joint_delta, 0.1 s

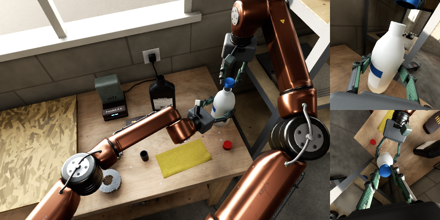R joints 92 83 -61 56 -88 113 -155, 587 -539 280, 0 0 -100, 49 87 1, 38. L joints 98 -14 -74 37 -123 14 30, 587 -537 120, 44 -85 -30, -89 -46 0, 84. Torso joints 345. Camera 100 -217 904, 56 -8 -82, -23 -97 -7

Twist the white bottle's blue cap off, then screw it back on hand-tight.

R486518505542502476520490 L500499499499503499498488
